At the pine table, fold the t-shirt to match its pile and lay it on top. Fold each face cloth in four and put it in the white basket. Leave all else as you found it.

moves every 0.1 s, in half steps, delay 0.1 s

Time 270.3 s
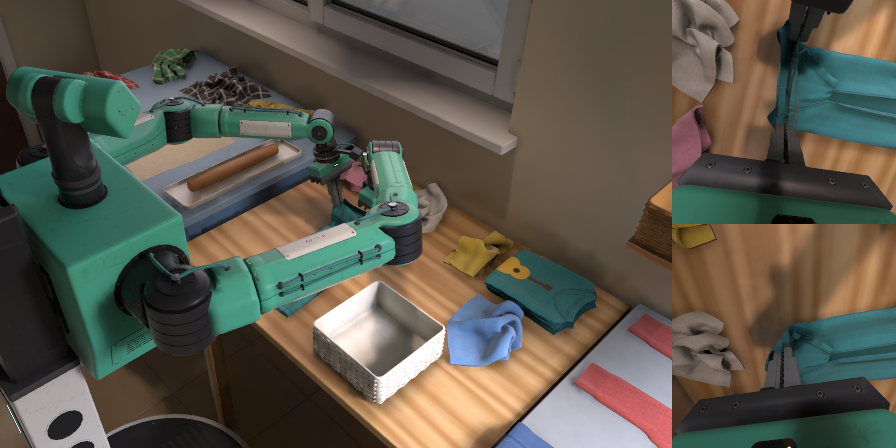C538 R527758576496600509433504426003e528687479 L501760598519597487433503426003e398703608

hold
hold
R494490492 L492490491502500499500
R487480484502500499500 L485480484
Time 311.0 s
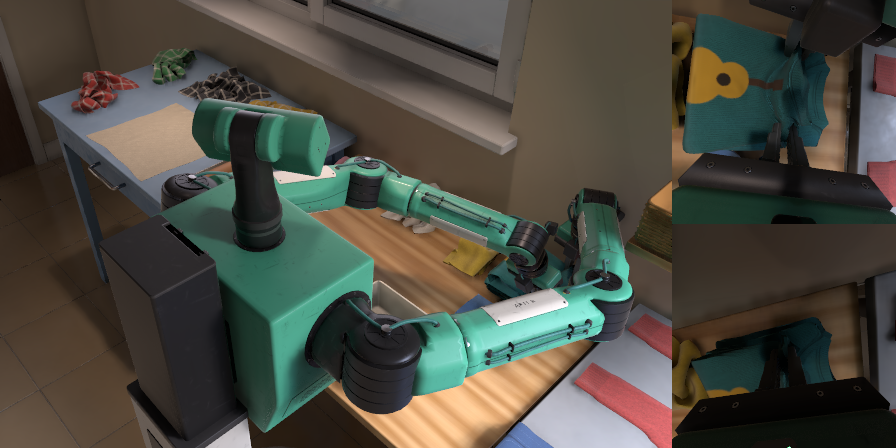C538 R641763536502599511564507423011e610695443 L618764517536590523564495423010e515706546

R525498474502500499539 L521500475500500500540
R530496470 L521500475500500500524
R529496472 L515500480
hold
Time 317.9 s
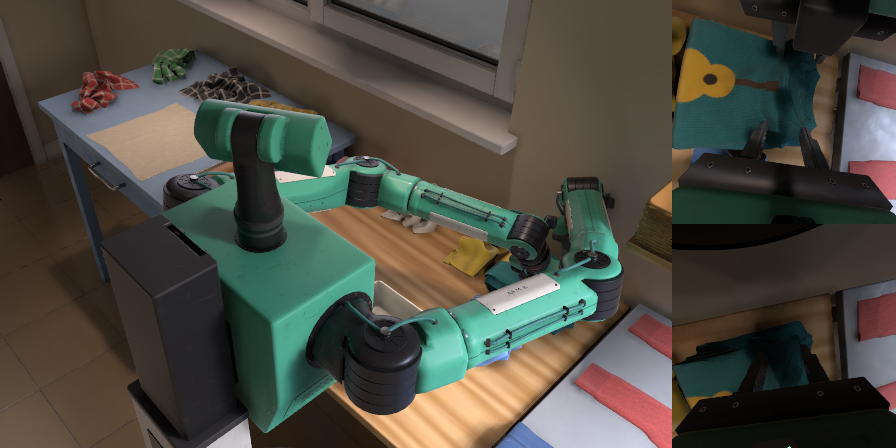C538 R644759534517598494566484427048e607690449 L620761516540590519566486427046e515706547

R499516498 L497514500
R497512500 L498510501e502502496
R497506500
L497502500
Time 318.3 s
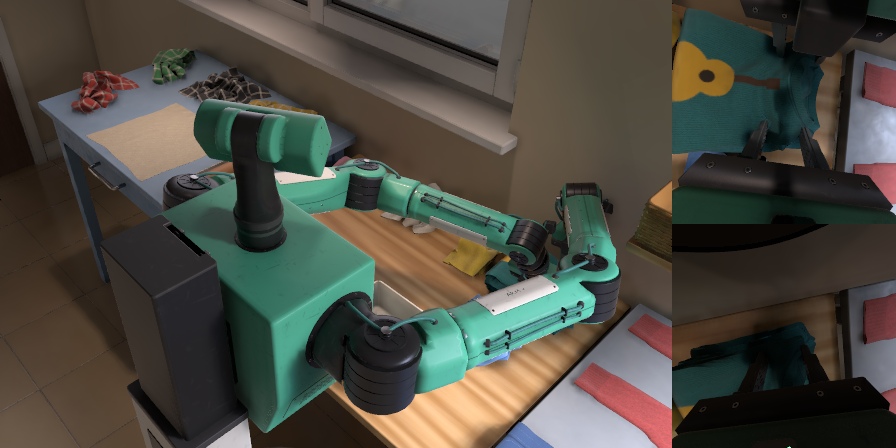C538 R644763534517598494566484427048e607692450 L620764516540590519566486426046e515708547

R497502500501500502500
R497502500
hold
hold
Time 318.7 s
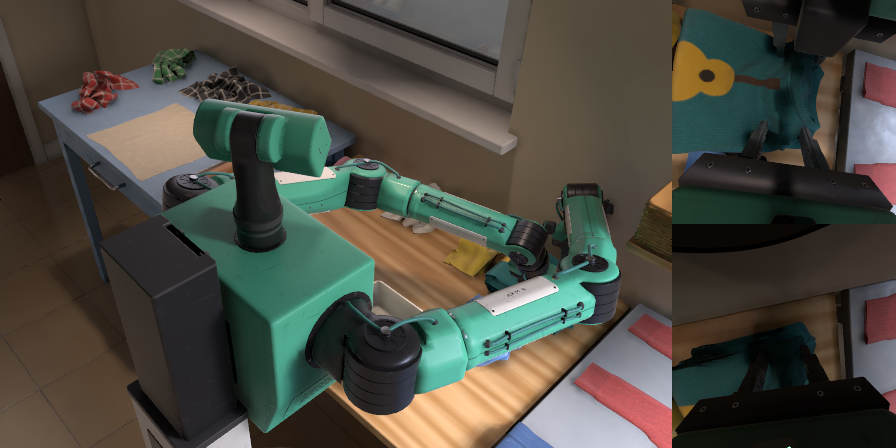C538 R644763534516599495566485427048e607692450 L620764516540590519566486426046e515707546

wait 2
R497502500499500498490 L497500500499500498490
R497502500499500498490 L497500500499500498490
R497500500499500498490 L498500501500500500490
R500500497500500500490 L500500500500500500490
R500500497500500500490 L499498498500500500490
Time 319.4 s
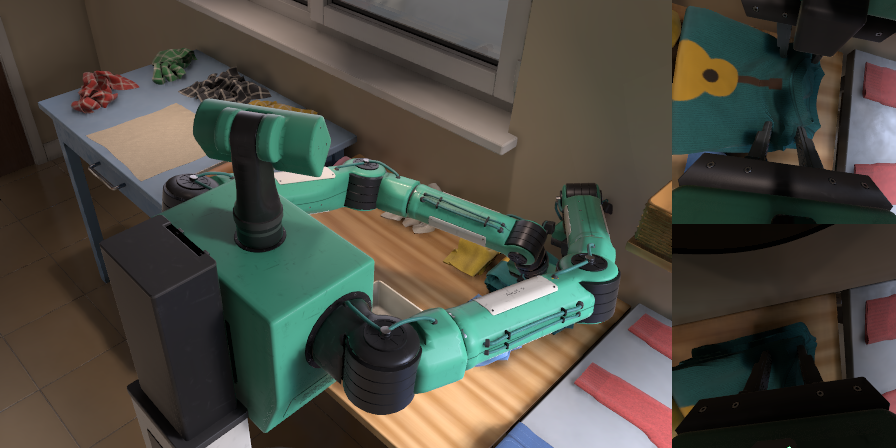C538 R644763534517598494566484427037e607692450 L620764517540590519566486426028e515708547

R499500498500500500490 L499498498500500500490
R497500500499500498490 L499498498499500498490
R499500498499500498490 L499500498499500498491
R499500498500500500490 L497500500500500500493
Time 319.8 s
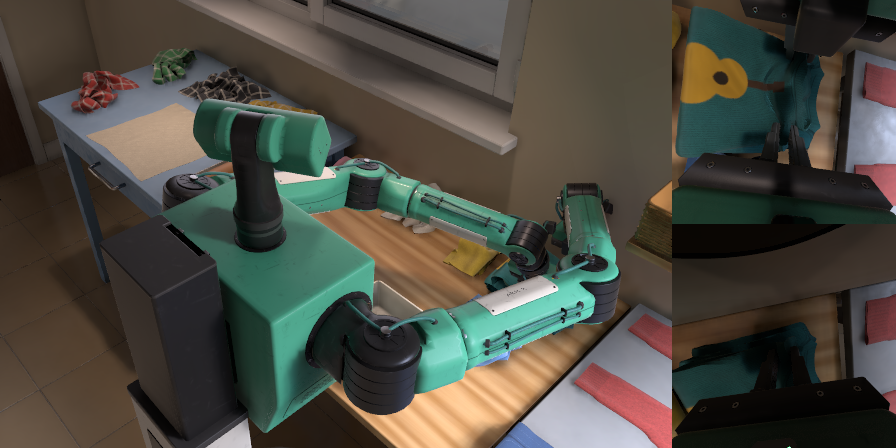C538 R644763534517598495567485427019e607692450 L620764516540590519566486426013e515708546

R499502496500500500493 L497500500500500500494
R500504497500500500493 L497500500498500501494
R500504497499500498494 L497500500498500501494
R499504498499502498494 L497500500500500500494
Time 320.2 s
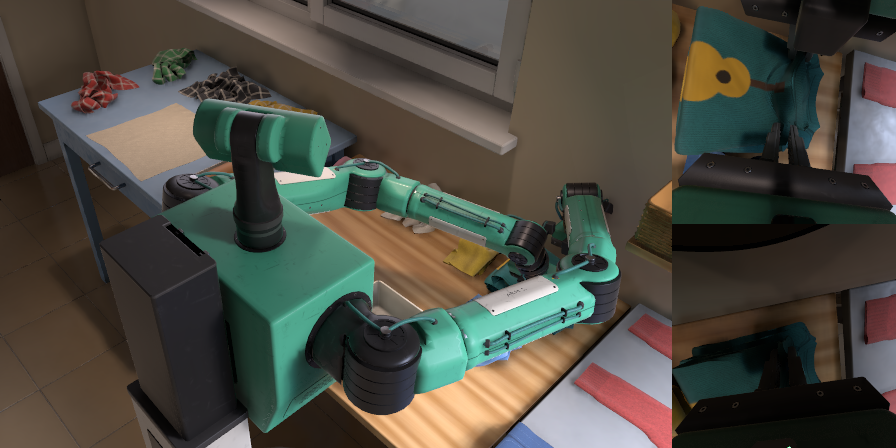C538 R644762534517598495567485427012e607692450 L620764516540590519566486427012e515708547

R499502498500500500494
R500502497500500500500
hold
hold
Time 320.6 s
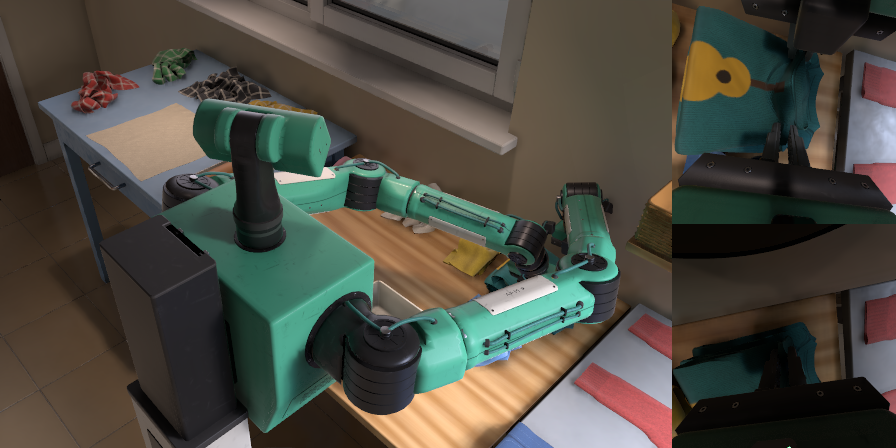C538 R644762534517598495567485427012e607692450 L620764516541589519566485427012e515708547

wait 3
R499502498497500497500 L498498501497500500500
R499498498496500495500 L498494501495500497500
R499494498492500493500 L496492501492500493500
R499490498490500490500 L494490502490500490500
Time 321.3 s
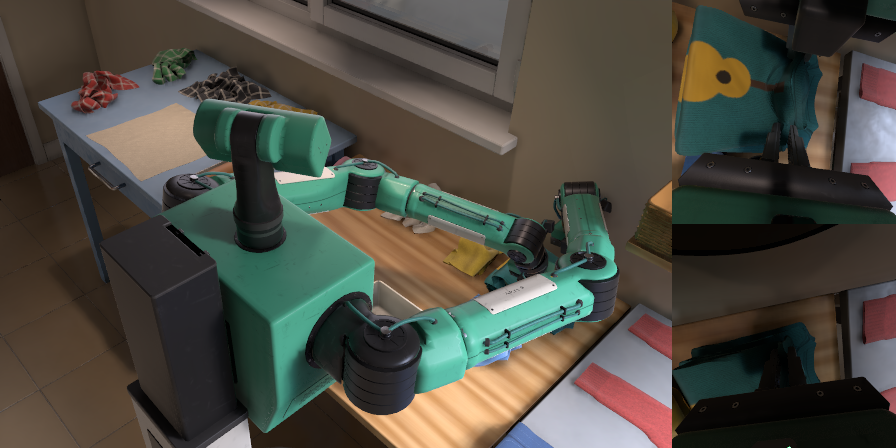C538 R644762534519598493566482427011e607691450 L620764516542589517566483427012e514708547

R497486500488500489500 L494486502490500490500
R496484501488500489500 L496484501488500489500
R494486499490500490500 L496486501488500489500
R496486501491500489500 L496486501488500489500
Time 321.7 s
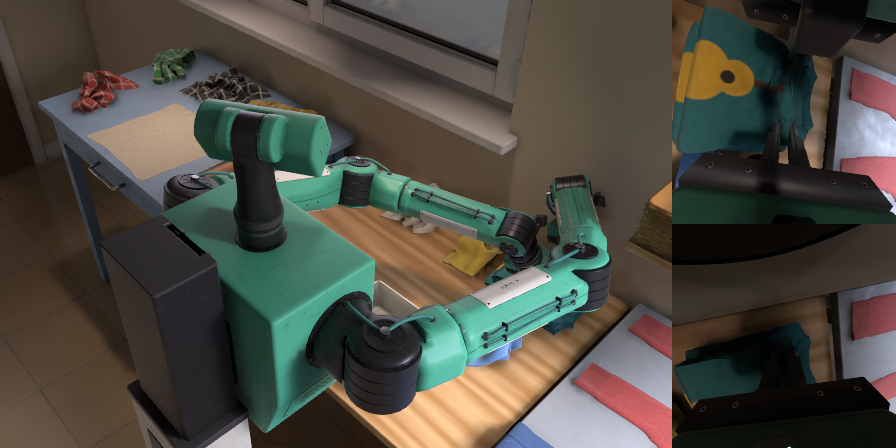C538 R644760535525596485565472429011e605690454 L620761517548587510564472429011e510710552

R496486501490500490500 L497484503488500489500
R496486501490500490500 L496484501488500489500
R496486501491500492500 L497490503491500492500e486504514
R496490501494500492500 L497492500492500493500
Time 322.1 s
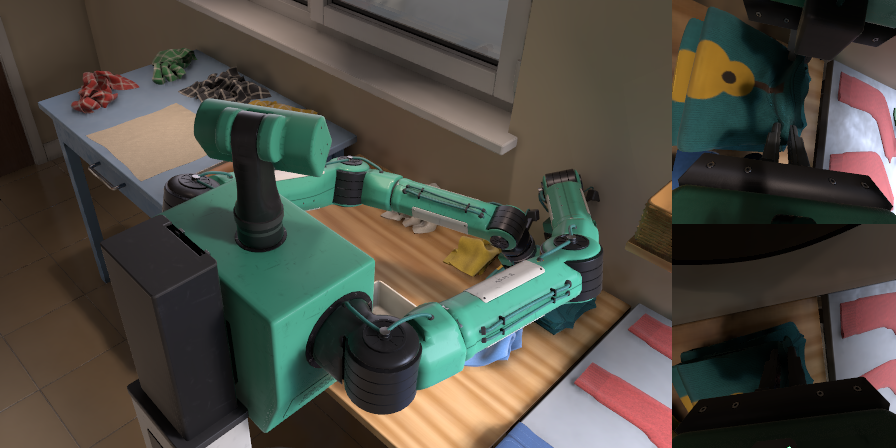C538 R644758535532592478562463431011e602688458 L619759517555584503562462431011e506712556

R499494498496500495500 L497494500
hold
hold
hold
hold
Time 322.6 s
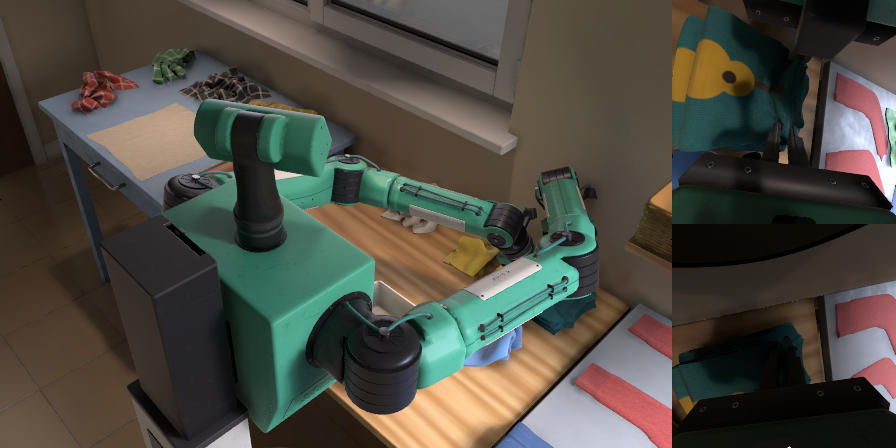C538 R643757535534591476561460432011e601688460 L619758517556583501561459432011e505712558

R496498498
R496500498
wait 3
R494494502499500498500 L496494501499500498500
R493490503497500497500 L493490501497500497500
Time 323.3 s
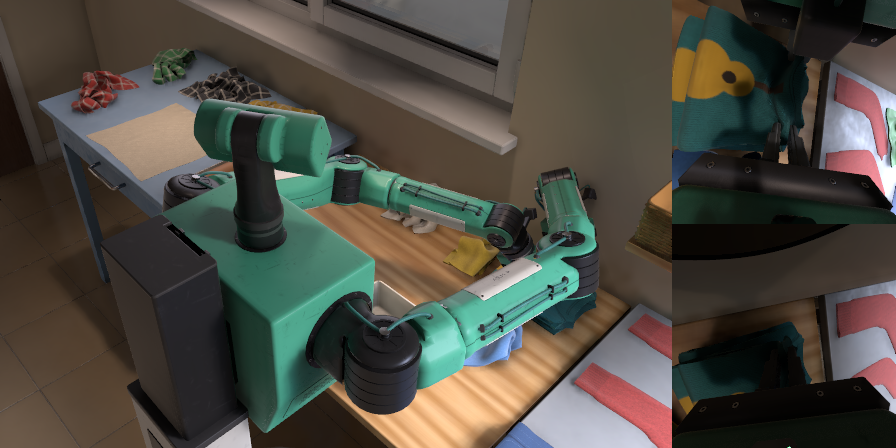C538 R643757535534591476561460432011e601688460 L619758517556583501561459432011e505712558

R489488506495500494500 L490488503495500494500
R485488507493500495500 L487486506493500495500
R485490510493500495500 L486490509492500493500
R488492507494500492500 L488494507492500493500
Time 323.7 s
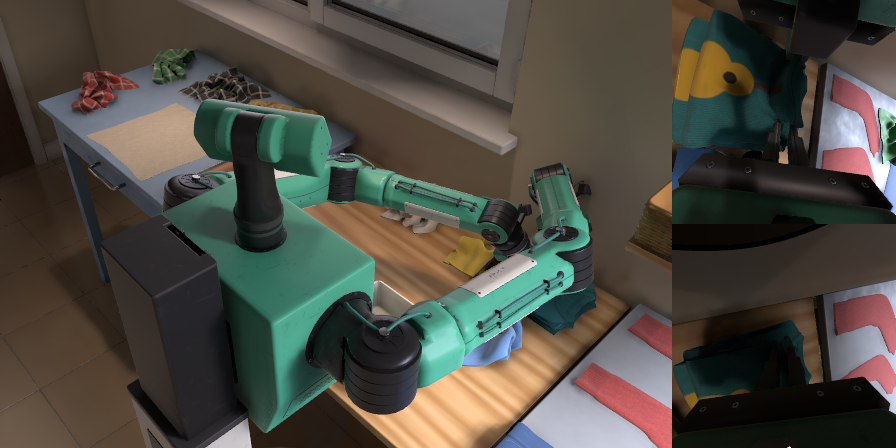C538 R641755537536589473560455434011e599687462 L618756518559581498560455434011e502713560

R488498507492500491500 L488498507492500493500
R489502509492500493500 L488500507494500492500
R488506510492500493500 L488506507492500491500
R488510507492500491500 L486510509491500492500
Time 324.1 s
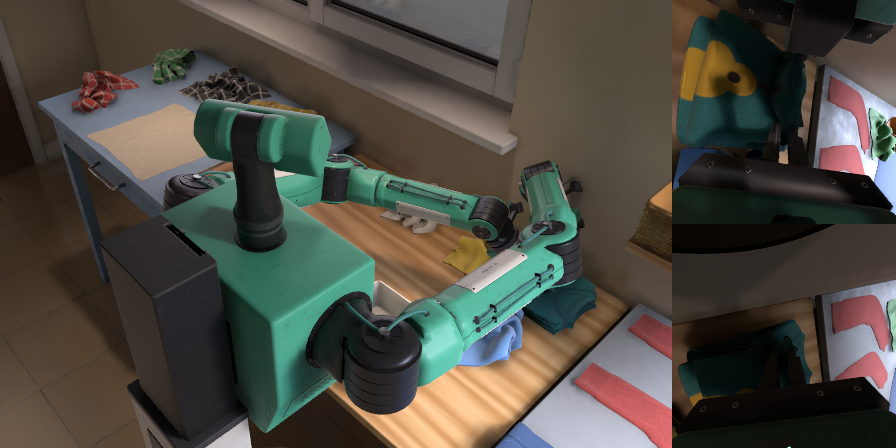C538 R639756539540586468558449436011e595688467 L616756520563578494558449436011e498716563

R489510506494500492500 L488510507493500495500
R493508503496500495500 L491508505496500495500
L496504501497500497500
hold
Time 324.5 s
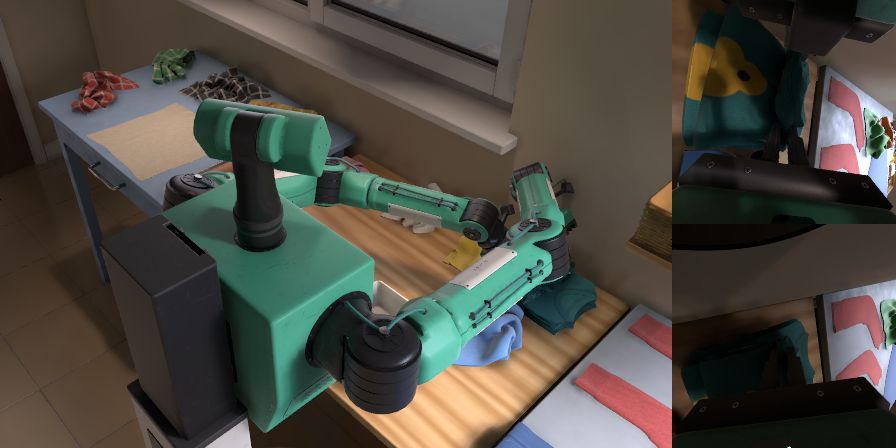C538 R638758540544583465556444438011e592690471 L614759522566575491555444439011e493719565

hold
L499498498
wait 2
R507496489 L507494489
R516492479 L515492480501500502500
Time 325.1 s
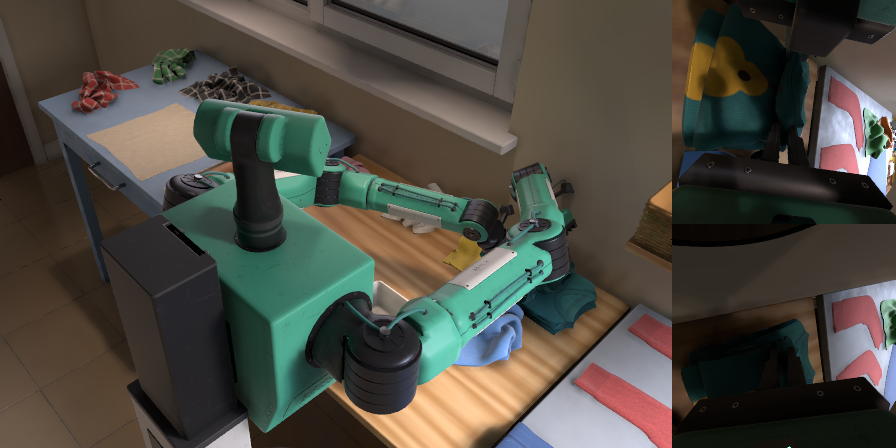C538 R638758540544583465556444438011e591690471 L614759522566575491556444439011e493720565

R523490474501500502500 L521490475
R520492476 L521492478501500502500
R511492486501500502500 L511494486
R502494493
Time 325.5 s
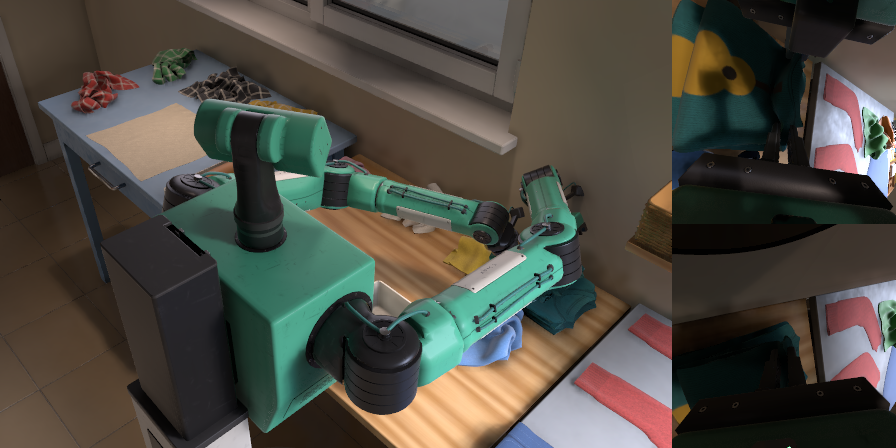C538 R642757536543583466556445438011e595689467 L618757517564576491556445438011e498719562

L496496498
hold
hold
hold
hold
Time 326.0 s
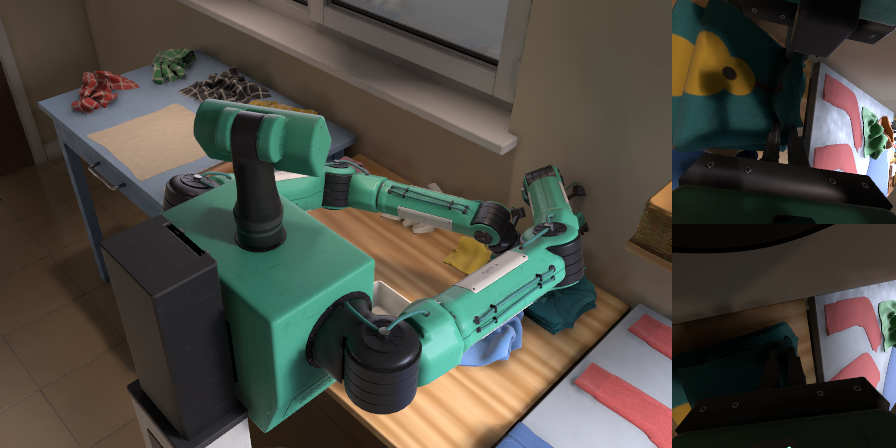C538 R643756535543584466557446438011e596688466 L618757517565576491556445438011e499719561

R499498498
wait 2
R509496485501500502540 L510496487503500500540e518490488
R520494474503500503540 L521494475504500502540e530486476
R529492466504500502540 L528492467505500503540e538486467
R527494470504500502528 L526494471503500503533e533490468
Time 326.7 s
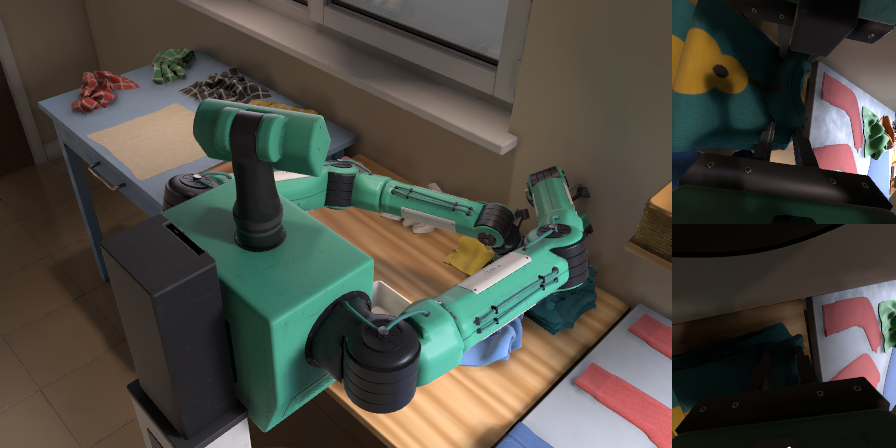C538 R645756533542584467557447437042e598688463 L621757515564576492557446437038e502717559

R515494483 L515496483501500502500
hold
hold
R496498498
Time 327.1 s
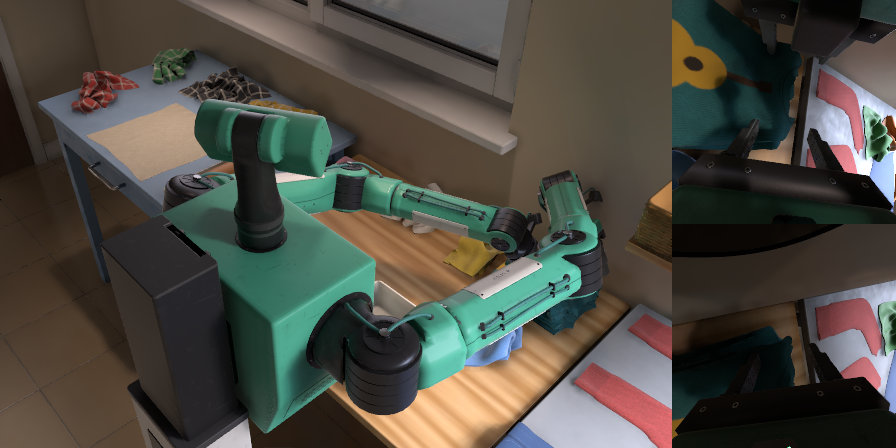C538 R649755529541586468558449436070e601686459 L625756511563578494558448437071e506715555

R497498497
R497498497500500500492 L499498498500500500492
R499500498503500503500 L499500498503500503500
R497504500504500505500 L497504500507500505500
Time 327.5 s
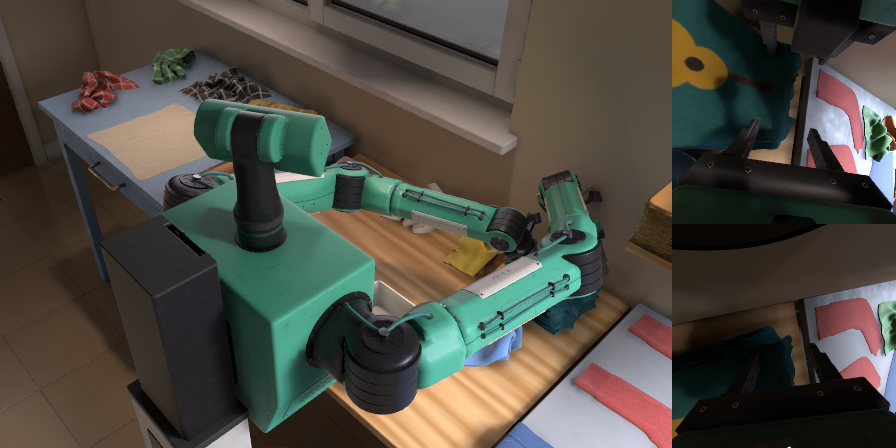C538 R649755529541585468558449436061e602686459 L624756511563578494558448437065e506715555

R499510498509500508500 L499508498509500508500
R497512497510500510500 L499512498510500510500
R497514497512500511500 L499514498513500510500
R496514498512500511500 L496514498513500510500
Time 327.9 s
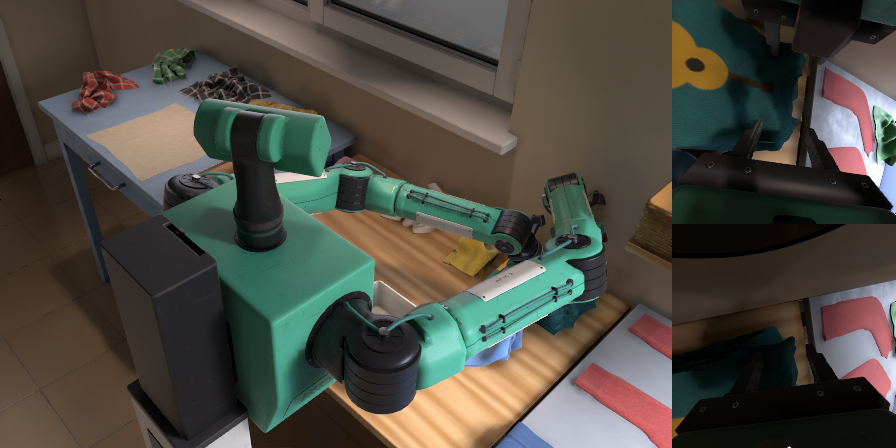C538 R649757529536589473560455434062e603687456 L625758511559581498560455434063e509714552

R499514498514500511500 L497514500512500511500
R499512498514500511500 L499514498512500511500
R499510498510500510500 L497512500510500510500
R497508500507500505500 L497508500508500507500
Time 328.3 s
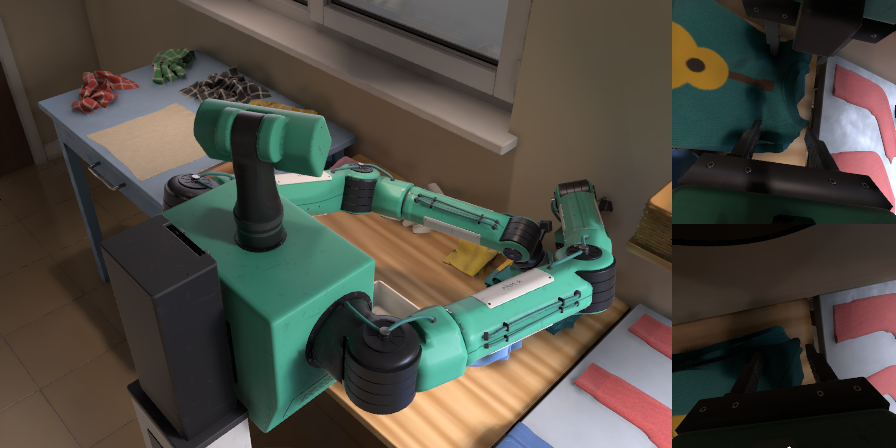C538 R649761529529594482563467430062e606689452 L625762510552585505563466430062e512712548

R497506500503500503500
hold
hold
hold
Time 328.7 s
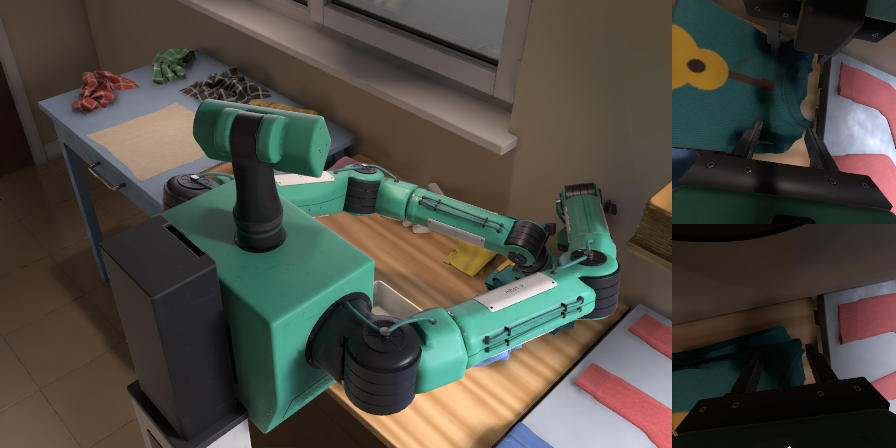C538 R649761529526595485565471429061e607690450 L625763510550586509564471429062e514711546

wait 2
R497502500499500498460 L498502501500500500460
R497502500499500498460 L498502501500500500460
R497502500499500498460 L497502500500500500460
R499500498499500498490 L497498500499500498490
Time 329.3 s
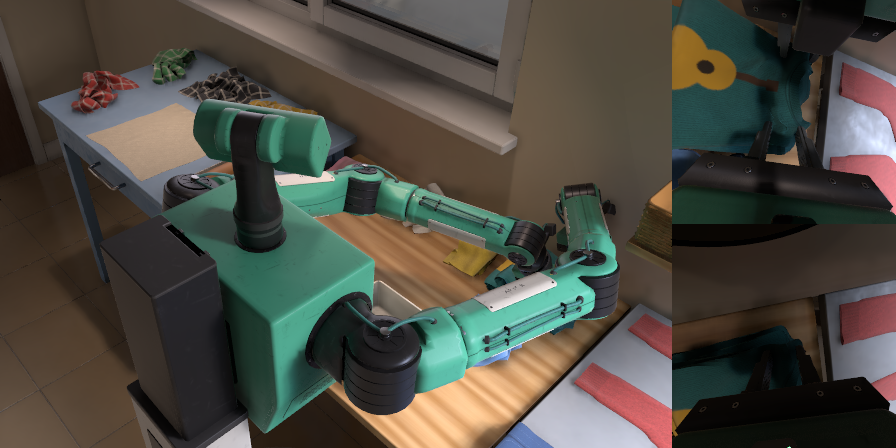C538 R649762529526595485565471429024e607690450 L625763511549587509564471429024e514711546

R497496497500500500492 L496496498499500498492
R496496498500500500490 L497496500500500500490
R497498500500500500490 L497498500500500500490
R497500500500500500494 L499498498500500500493
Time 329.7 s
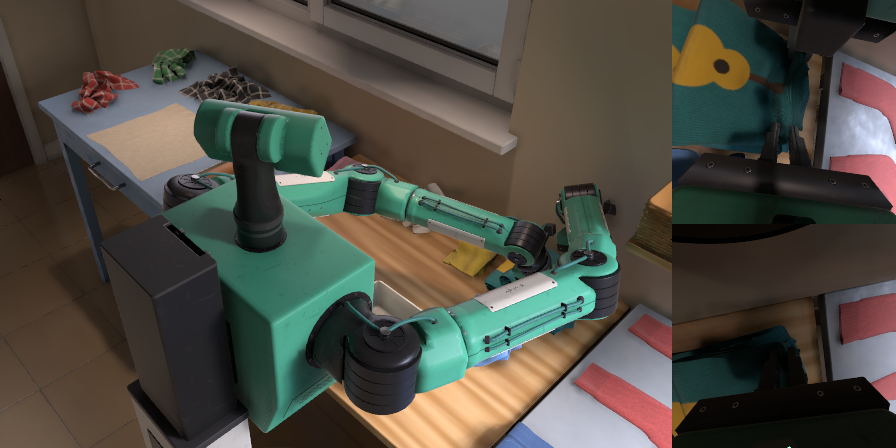C538 R649762529526595485565471429015e607690450 L625763511549587509564471429013e514711546

R497500500500500500492 L497498500500500500493
R497498500502500499495 L497498500500500500495
R499498498500500497494 L497498500499500498495
R499498498500500500495 L497498500499500498495
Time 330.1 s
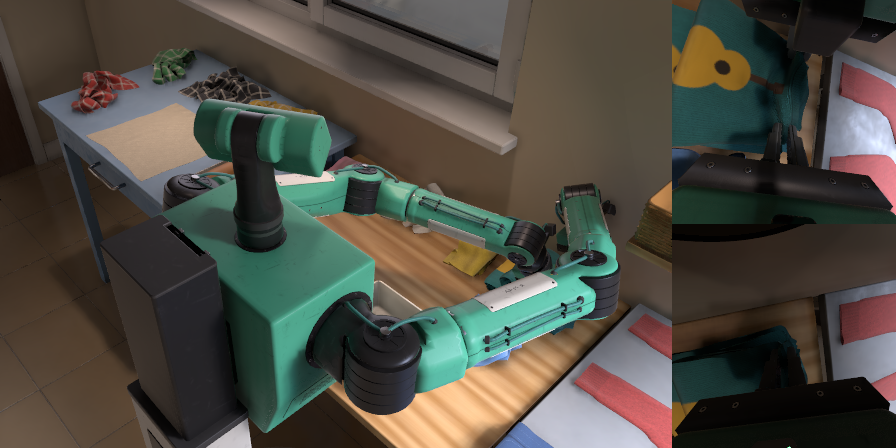C538 R649762529526595485565471429010e607690450 L625763510549587509564471429009e514711546

L497498500500500500500
hold
hold
hold
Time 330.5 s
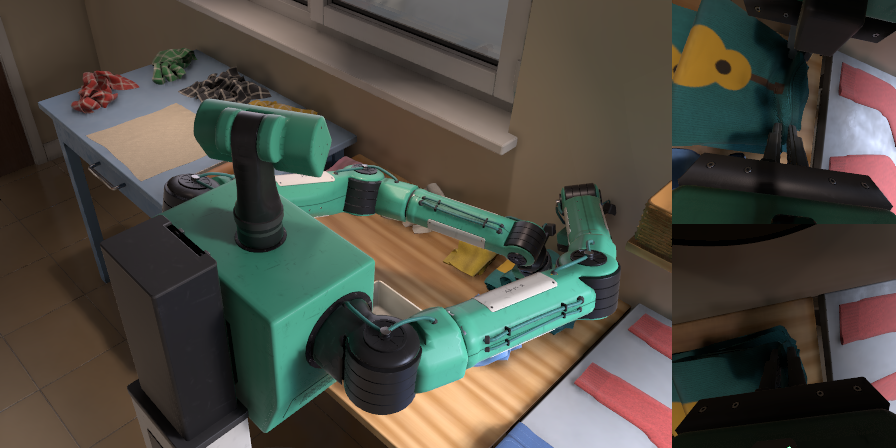C538 R649762529526595485565471429011e607690450 L625763510549586509564471429009e514711546

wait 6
R497492500497500497500 L497492500499500498500
R497484500495500494500 L497484500495500497500
R497476500494500492500 L497474500492500493500
R497470500491500492500 L497470500491500492500
R497472500490500490500 L497474500490500490500e488498517
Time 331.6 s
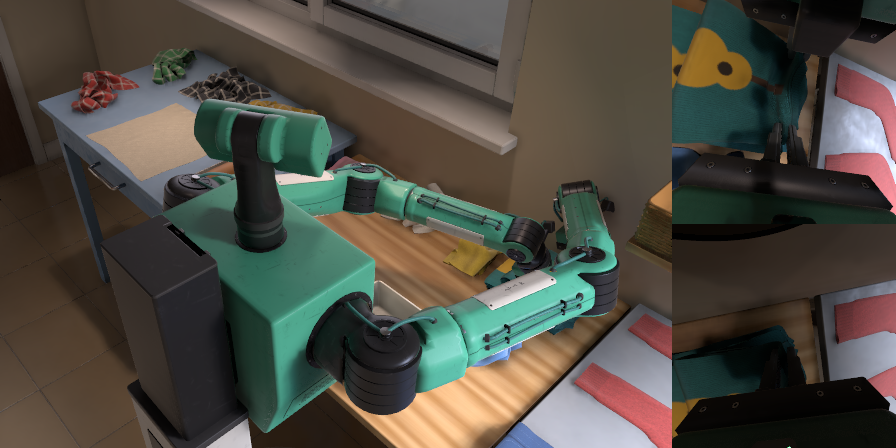C538 R649760529529594482564467430010e606688451 L625760510551586506564467430009e513711548

R497478500490500490500 L497480500490500490500
R499488498491500492500 L498486501490500490500
R502492496491500492500 L500492497491502492500
R505496491494500492500 L505498491492502493500
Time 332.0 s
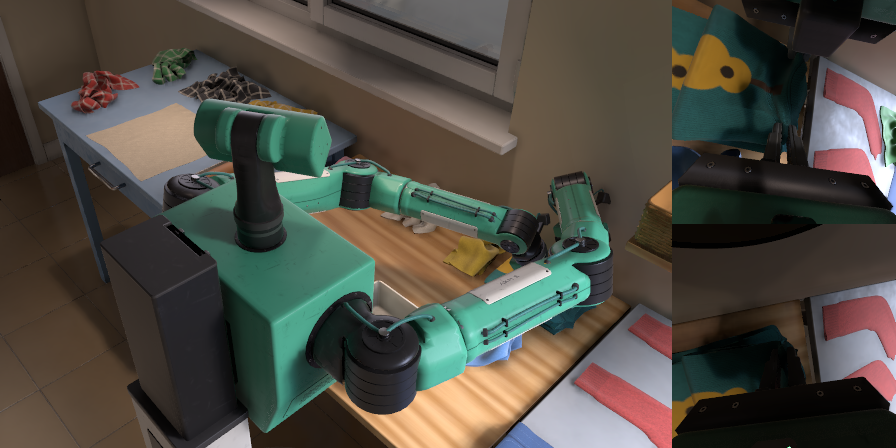C538 R649756529534591475561459433010e605686454 L625756510557582501561458433009e510711551

R510498487494500492500 L510500487494500492500
R515500480492500493500 L513502481494500492500
R515502480492500493500 L516502479492500493500
R515502483495500494500 L516500482493500495500
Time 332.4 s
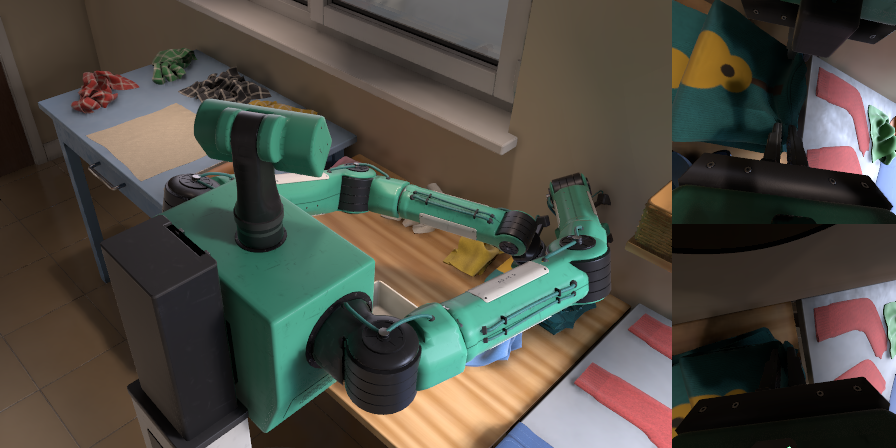C538 R651756526539587471559452435010e604686455 L627757508560580496559452435009e510714551

R510500487496500495500 L510500487496500495500
R504498492 L504500492
R499498496
hold
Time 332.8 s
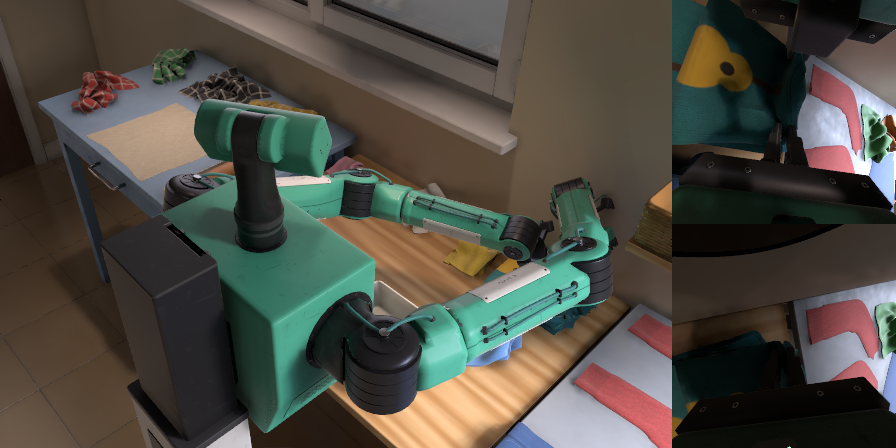C538 R654756523541585468558449437010e605686454 L630757505563578494558449436009e511715548

hold
hold
hold
R496496501
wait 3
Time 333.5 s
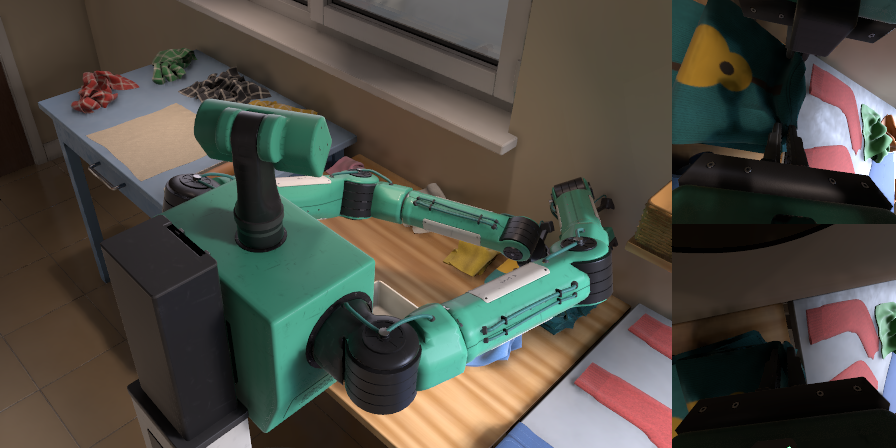C538 R654756523541585468558449437010e605686454 L630757505563578494558449436009e511715548

hold
R497498500500500500532 L497496500500500500533
hold
L497498500
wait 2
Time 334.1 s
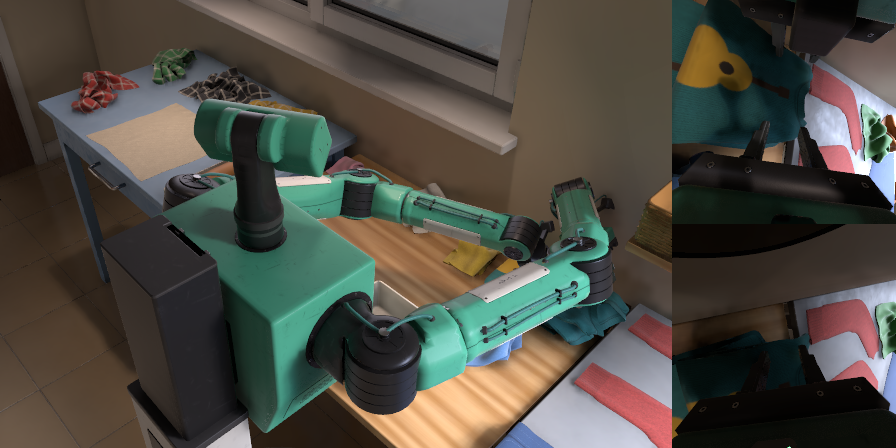C538 R654756523541586468558449436042e605686455 L630757505562578494558449436042e511715548

hold
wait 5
R496488501 L497490500
R493480503 L496484501
R489470506 L493476503
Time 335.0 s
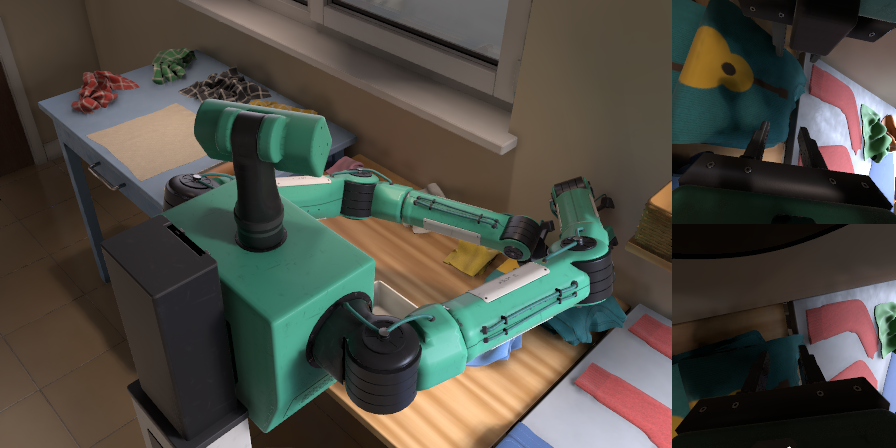C538 R654755524541586468558449437042e604686455 L630757505562578494558449436042e511715548

R485466507 L487470506
R484466508 L484468508
R484470508 L482470509e491486518
R484474508 L480472511e492482519
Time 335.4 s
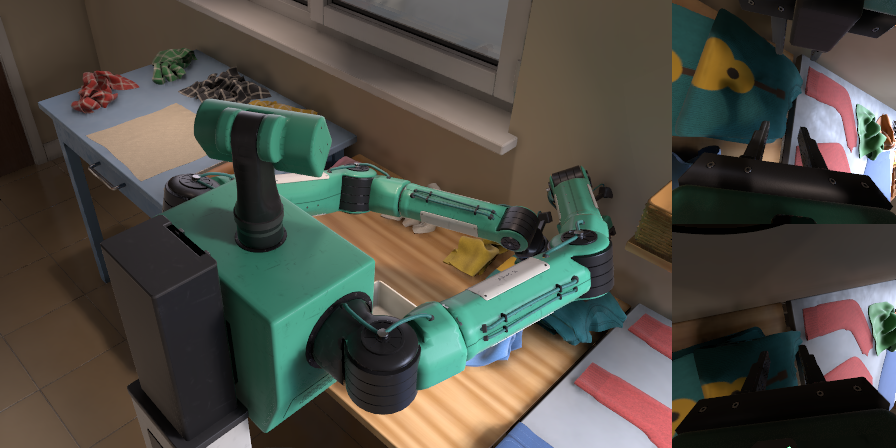C538 R651749525541586468558449437042e604683455 L628751506563578494558449436042e510713551

R482480509 L476474512
R480488511504500502500 L471476516501500504500
R479490512507500505500 L465476518502502506500
R478492510508500507500 L458474518503502507500
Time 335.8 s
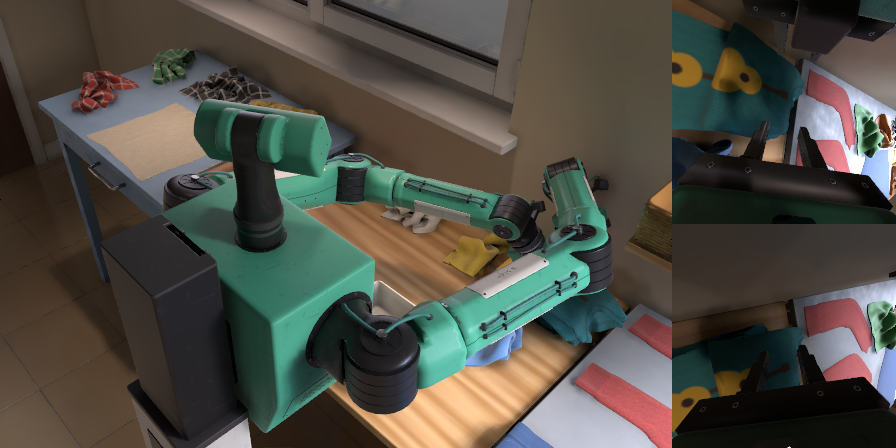C538 R648746528540586470558450436042e604681456 L623746509561579494558450436042e508710555

R476492512508500507500 L450476520505502509500
R476494512508500507500 L443478525503502510500
R474494513508500507500 L437480528502502509500
R473494514508500507500 L433482529502502509500e462482542
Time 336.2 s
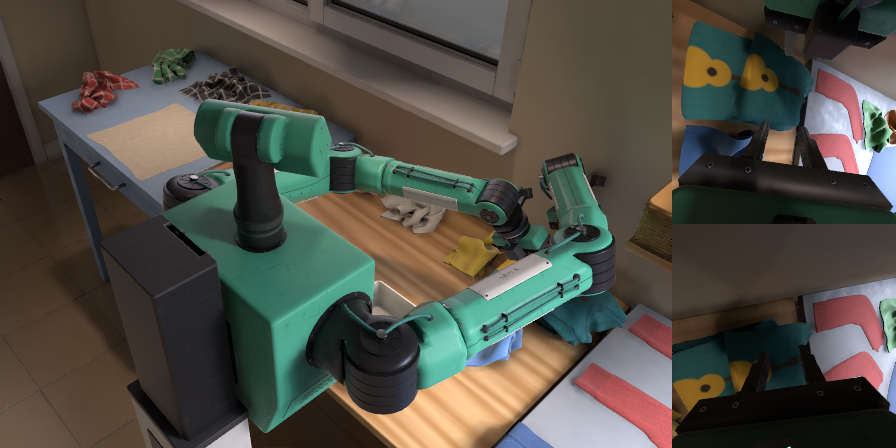C538 R644745530536590475561457433042e604680455 L613742514556583495560455434042e503707562

R473494511508500507500 L430482528505502509500e460480540
R475496510508500507500 L431484530505502509500
R475498510509500505500 L433488529503504510500
R475498510509500505500 L433492529503506510500
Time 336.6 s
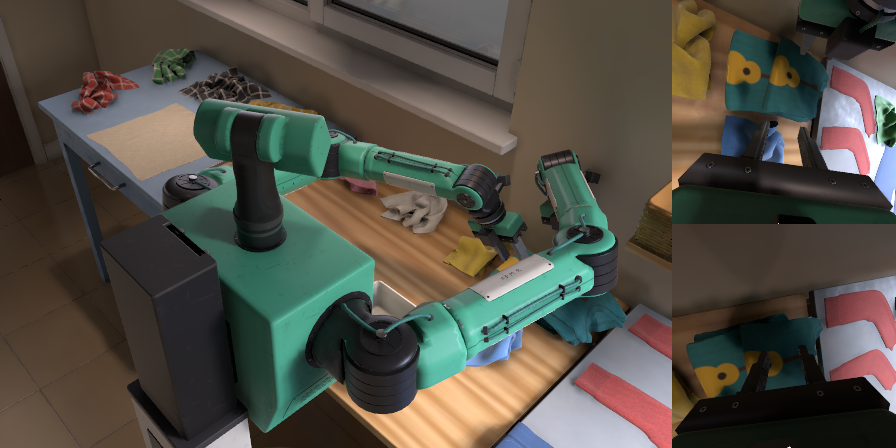C538 R639744533532593480563464431042e605680454 L599738520551586497562460432042e494704570

R474498509508498504500 L435492527503506513500
R475500507508498504500 L433492529504508515500
R474502506508500504500 L432492527504508515500
R474504506509500505500 L430494528504508515500e456484528
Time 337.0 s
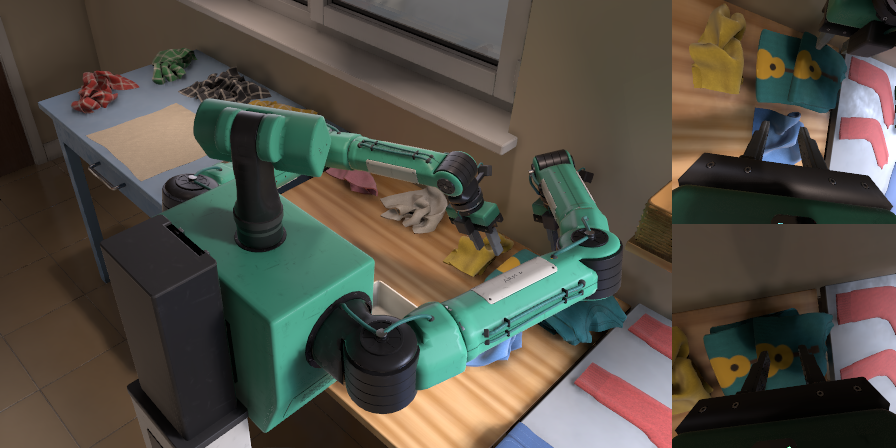C538 R634745535529595486564470429042e606680452 L585737526543590497561468428042e485702577

R473504504509498505500 L430494528504510515500e459480526
R474506503508500504500 L429494530506510513500
R473508504508500504500 L427496528506508513500
R473508504508500504500 L426494529504508515500
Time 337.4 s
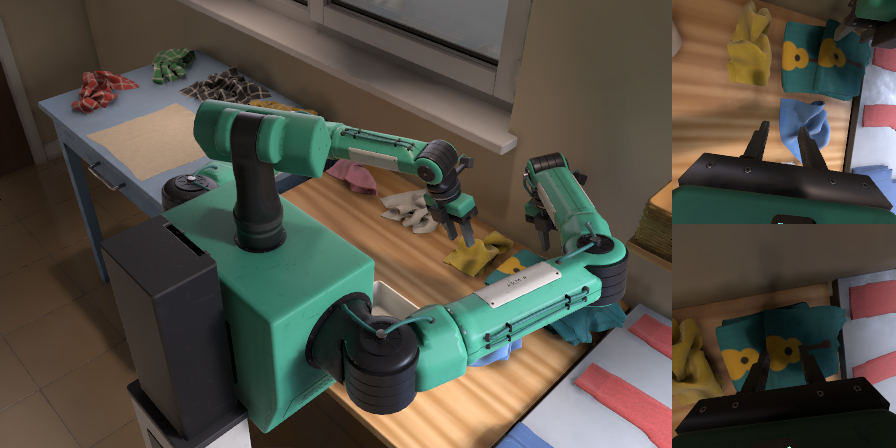C538 R628746537526596492565476428042e607681449 L571736533535594498559476423042e476699583

R473508501509498505500 L424494531504508515500
R472510500509500505500 L423496529504510515500
R472510500508500504500 L425498528504510515500
R477510500507500502500 L438498525504506512500
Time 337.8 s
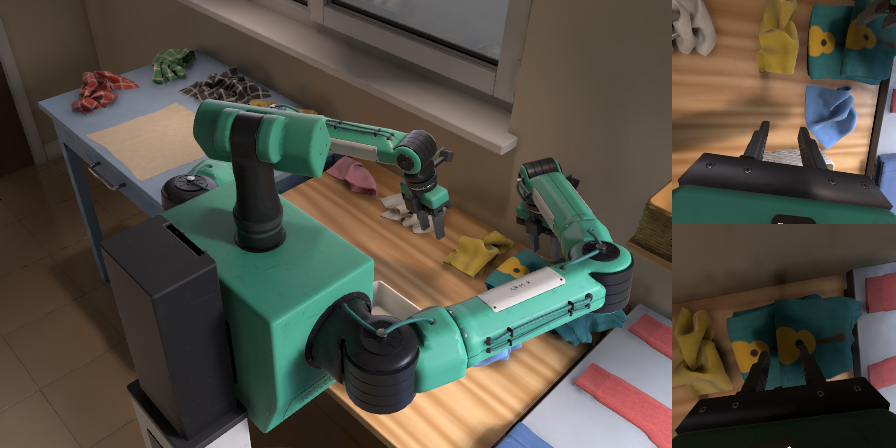C538 R623749537523597498566483427042e609682446 L555735539525597498556484419042e465697587

R484506500505498503500 L453498518503504507500e465488511
R492504499 L475500507
hold
R499500498 L499500498500500503500
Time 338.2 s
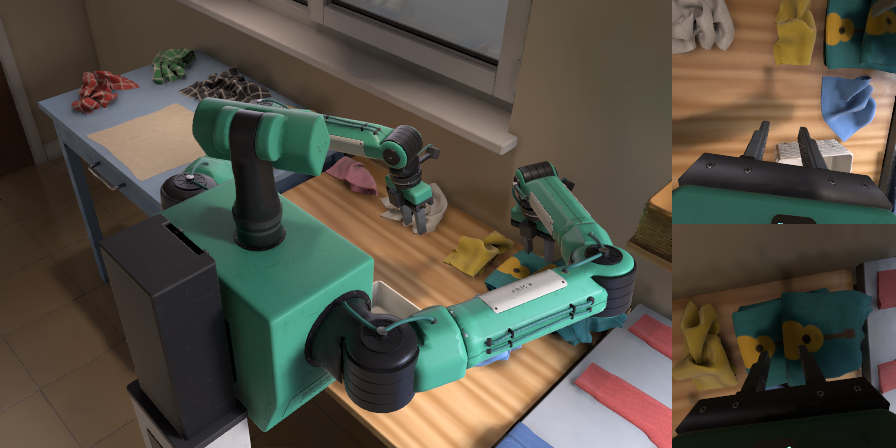C538 R620750538522598501567486427042e610683445 L547735542521598500554488417042e457695590

hold
hold
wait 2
R500498497
L500498497
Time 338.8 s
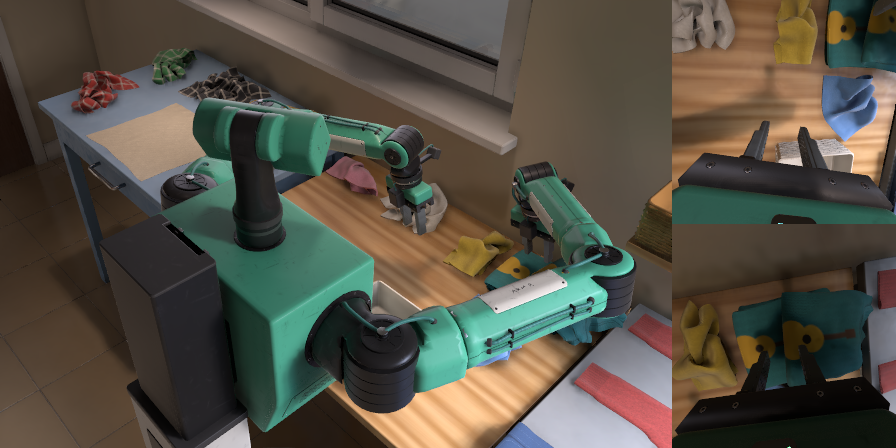C538 R620750538522598501567486427042e610683445 L547735542519598499554489417042e457695590

hold
hold
hold
R502504496500502500494
R503512495501504502500
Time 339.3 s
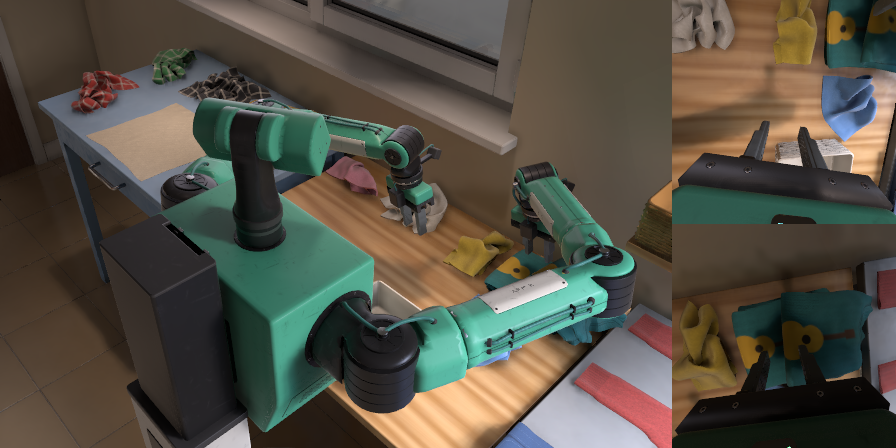C538 R620750538522598501567486427042e610683445 L547735542519598499554489417042e457695590

R507520492503506503500
R509522492502506506500
R509524492502506506500
R505524493502506506500
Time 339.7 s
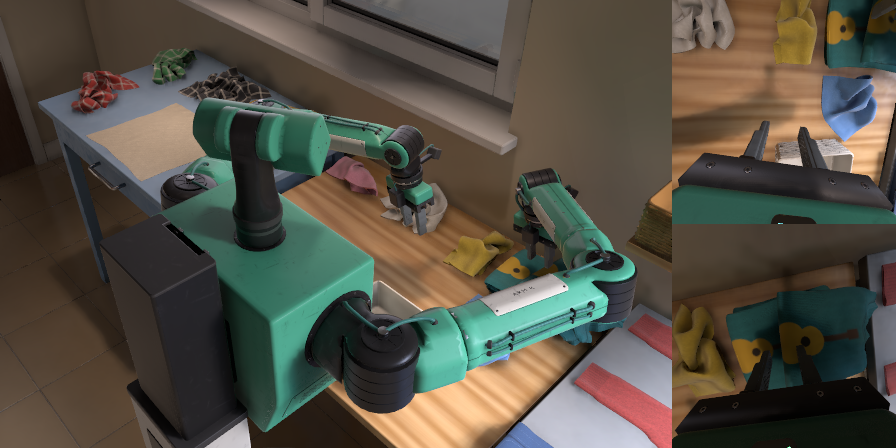C538 R622754537519598502564489424036e610686444 L547735542519598499554489417042e457695590

R503522495501506504500
R502518496
R499518498
R497520497
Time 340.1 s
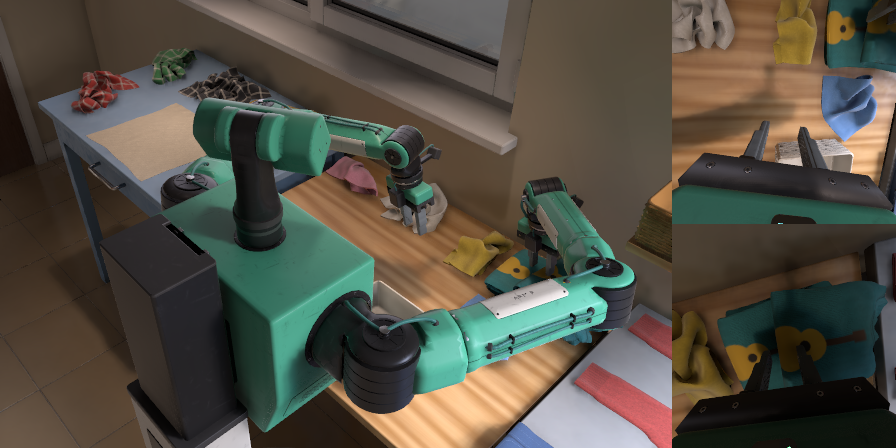C538 R623759536516599502562491422036e610689443 L547735542519598499554489417042e457695590

R499518498
R500516497
R499516498
R499514498
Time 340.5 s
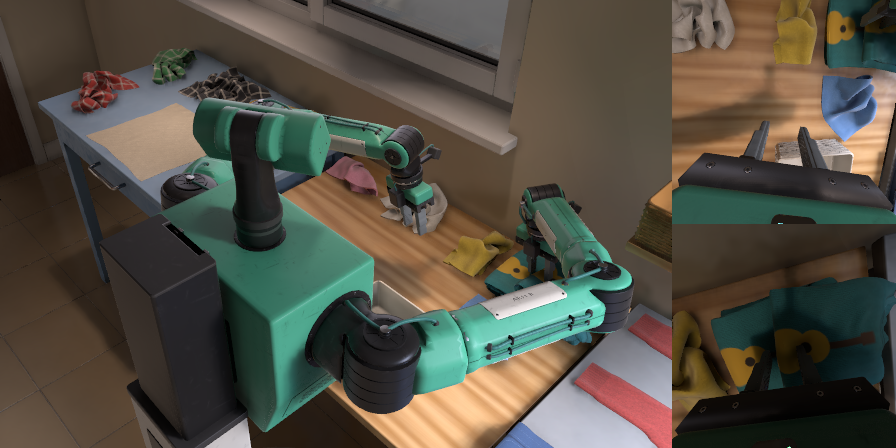C538 R623763536516599502562491422036e610691444 L547735542519598499554489417042e457695590

R499512498
R499510498
R499510498
hold
